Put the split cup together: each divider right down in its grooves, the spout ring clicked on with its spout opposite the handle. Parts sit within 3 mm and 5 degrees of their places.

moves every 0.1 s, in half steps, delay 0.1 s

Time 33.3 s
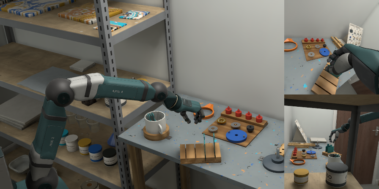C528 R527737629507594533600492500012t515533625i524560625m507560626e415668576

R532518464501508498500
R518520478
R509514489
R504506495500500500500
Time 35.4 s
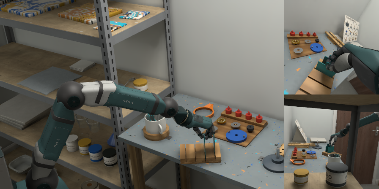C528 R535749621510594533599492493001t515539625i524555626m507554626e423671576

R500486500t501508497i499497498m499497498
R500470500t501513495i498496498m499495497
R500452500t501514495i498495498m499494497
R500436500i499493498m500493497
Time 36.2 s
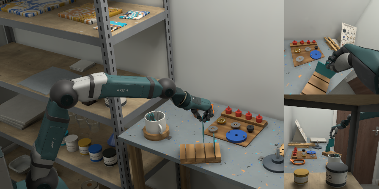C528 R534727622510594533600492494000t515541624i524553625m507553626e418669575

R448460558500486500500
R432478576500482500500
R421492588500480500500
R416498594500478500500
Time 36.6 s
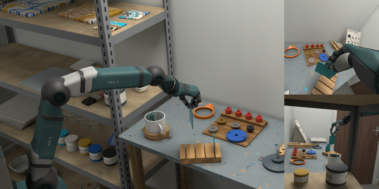C528 R522720635506594534600492505000t515541624i524553625m507553626e411666575

R413500597500476500500
R413500597500476500500
R414502595500476500500
R420506592502478501500
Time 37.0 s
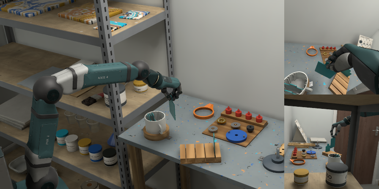C528 R502720656500594534597491524000t515541624i524553625m507553626e403664577

R431514578500480503500
R448524561500484500500
R467528537500490500500
R481528520
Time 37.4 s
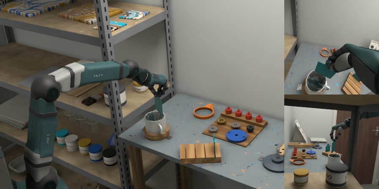C528 R491723668496594534593491535000t515541624i524553625m507553626e402664579

R492516509
hold
hold
Rt502513495i498495498m498493496
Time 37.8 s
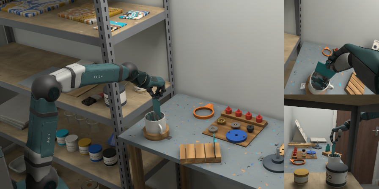C528 R490726669496594534593492535000t515541624i524553625m507553626e402665580

R498500499502500501500
R499502494503504503500
R502504491506508505500
R502508491
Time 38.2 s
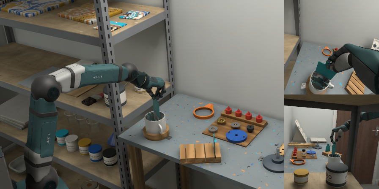C528 R489727669495594535594492533000t515541624i524554626m506553625e402664579

R501510496502502501500
R500516500
R500520500
R500518500
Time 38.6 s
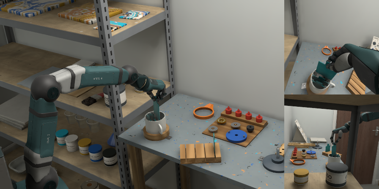C528 R490729669495593537595492531000t516541624i524554626m506553625e402664579

R501514498t501512496i499493497
hold
hold
R498488499
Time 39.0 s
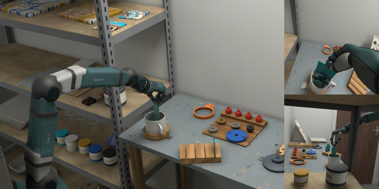C528 R490731668495593536595493531000t516541624i524554625m506553625e402665579

R501478498
R501474498
R500478500
R500488500
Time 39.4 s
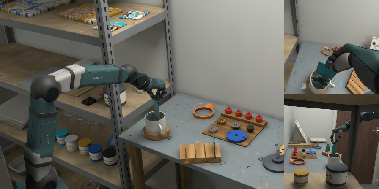C528 R490727668495593536595493531000t516541624i524554625m506553625e402664579

Rt500513495m500494497
hold
hold
R499500504498498499500
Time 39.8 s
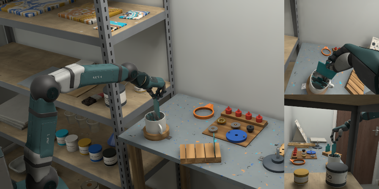C528 R490726668495593536595493531000t516541624i524554625m506553625e402664579

R498502509496494499500
R498504512494492498500
R498504512494492498500
R496504507
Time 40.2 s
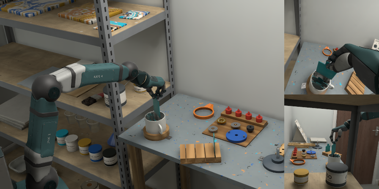C528 R489726670495594533593493535000t516541624i524554625m506553625e402665580

hold
R500500500
hold
hold
R498504499
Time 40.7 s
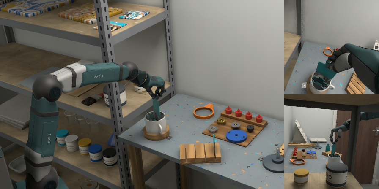C528 R489727671494594532593493537000t516541624i524554625m506553625e403665580

R500508497502502501500t499512495
R500508500
R500508500
R500510500
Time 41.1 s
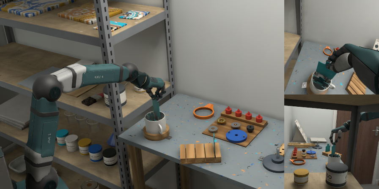C528 R489728671494594533593493536000t515541624i524553625m506553625e403665581

R500510500
R500512500
R500512500
R501508498
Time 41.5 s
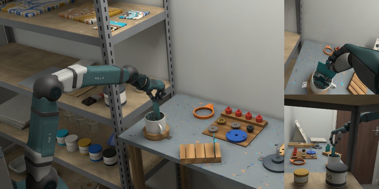C528 R489731671494594533593493536000t515540624i524553625m506553625e403665581

hold
hold
hold
R498512499
R500526497
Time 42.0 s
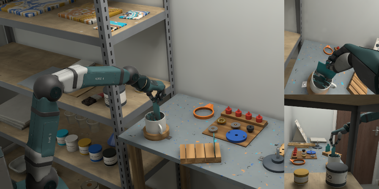C528 R489732670494594533593493536000t515540624i524553625m506553625e404665581

R500542497
R503548497498500499500
R501550496
R501546496
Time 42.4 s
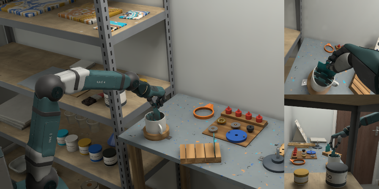C528 R489739670495594533593493536000t515540624i524553625m506553625e405666582

R501536498
R501522498
R500512500
hold
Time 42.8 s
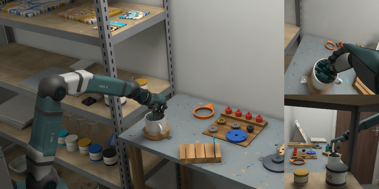C528 R489747670495594532593493536000t515540624i524553625m506553625e407666584

hold
hold
R501500498t499506498i499497499m500497499
R503500500t499500500i500499500m500499500
R504498501t500498500i500502500m500502500
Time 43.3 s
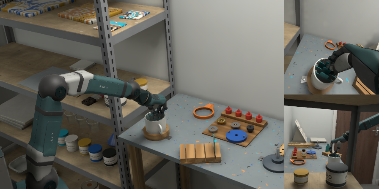C528 R489747670495594533593493536000t515540624i524554625m506553625e407667584

R504498501t500496500i500504500m500504500
R503496500t500495500i500506500m500507500
R503490500t500495500i500505500
R503478500t500495500
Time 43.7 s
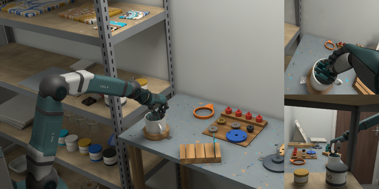C528 R490747670495594532593493536008t515535624i524558625m506558625e407667584

R501468498
R506464492500502500500t500499500
R520464482500506500500t500501500
R538470464500510500500t500502500
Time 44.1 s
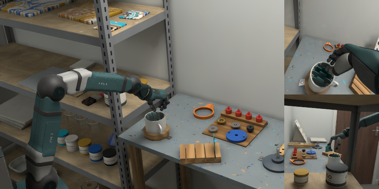C528 R491740669495594532594493535013t515532624i524560625m506560625e406666583

R556478447501514498500
R571488432501518498500
R586496420500522500500
R592500413500522500500
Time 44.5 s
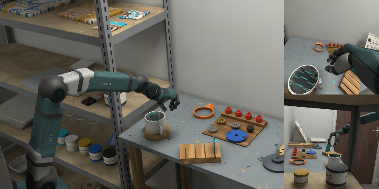C528 R507736655500594533597492522012t515533624i524560625m506560625e409666580

R592502410500522497500
R592502410500522497500
R593500411500522497500
R591502411498520499500
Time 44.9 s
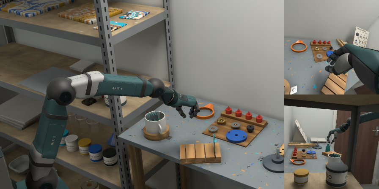C528 R526736637506594533599492506012t515533624i524560625m506560625e417669579

R584504416498518499500
R571508429500516497500
R557514443500512497500
R537518461500508497500
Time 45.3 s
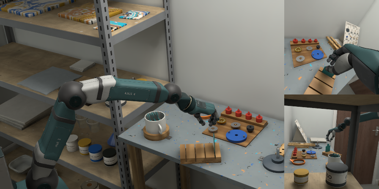C528 R541738623510594532599491495012t515533624i524560625m506560625e425673577

R521520478
R509514489500502500500
hold
hold
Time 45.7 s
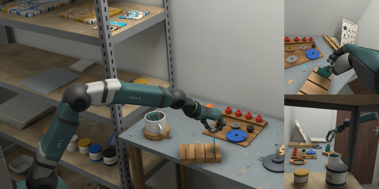C528 R544741620511594532599491493012t515533624i524560625m506560625e428674577

hold
R500512500
R502524501499498502500
R502530501
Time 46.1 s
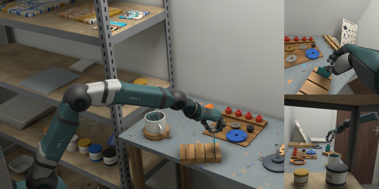C528 R544742620511594532599491493012t515533624i524560625m506560625e428674577

R500528500
R498524499
R500520500
hold
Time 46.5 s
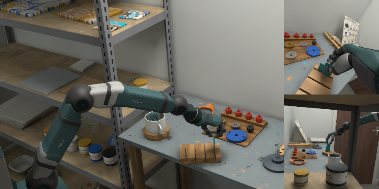C528 R544748620510595531599491493012t515533624i524560625m506560625e429675578

hold
hold
hold
Rt500505500i500496500m500495500
hold
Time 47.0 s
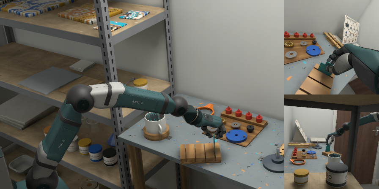C528 R544749620510594531599491493010t515534624i524559625m506559625e430675578

Rt500505500i500496500m500495500
Rt500505500i499495500m500495500
Rt500504500m500495500
Rt500499500i500495500m500499500
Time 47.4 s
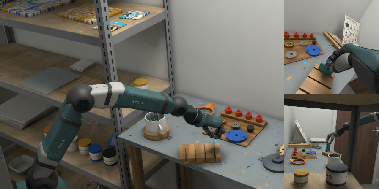C528 R544749620510594531599491493000t515539625i524555626m506554626e430675578

Rt500505498i500499499m500498498
Rt501511496i499497498m500496497
R500498500t502515495i498497498m500494497
R500486500i498495498
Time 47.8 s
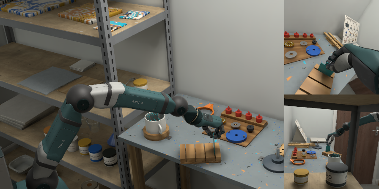C528 R544749620510594531599491493000t515540624i524554625m506553625e430675578

R500468500
R498448499t501512496i499494498
R498434499500500500500
R495416503
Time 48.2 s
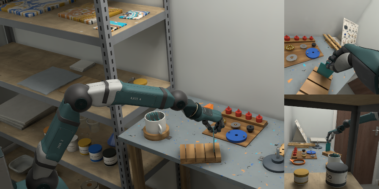C528 R544739620511594531599491493000t515541624i524554625m507553625e427674577

R490408510500498500500
R475418524500494500500
R461438541500492500500
R441464560502488501500
